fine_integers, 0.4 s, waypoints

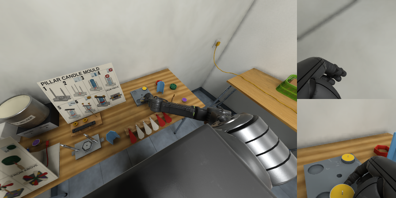R 516 -197 62, 44 44 -78, 71 -71 0, 20, tips 13 18 105, 13 64 105, 5 38 55, -9 35 49, -18 35 44. L 511 326 524, 91 -37 17, -39 -91 11, 81, tips 13 10 103, 18 -89 104, 3 -89 105, -11 -90 102, -24 -88 86. Base. Head -27 54. Camera 118 -34 655, 53 -27 -81, -46 -89 0
51647,-19677,6192,-25378,-10553,-8870,2014,1254,1826,10463,1286,6419,10541,536,3779,5466,-869,3493,4861,-1805,3478,4394,51085,32609,52380,17951,-2427,20867,8060,1262,1029,10332,1775,-8899,10427,333,-8948,10526,-1057,-9013,10209,-2364,-8788,8574,0,0,0,-4795,9346

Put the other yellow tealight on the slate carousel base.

54016,-17291,4962,-25384,-10556,-8866,471,1320,2523,10355,1352,5704,10443,538,3779,5475,-886,3511,4860,-1770,3483,4390,51097,32630,52370,17942,-2431,20876,8060,1262,1028,10332,1775,-8898,10428,333,-8947,10526,-1057,-9014,10208,-2364,-8788,8574,14,8,4,-4793,9345
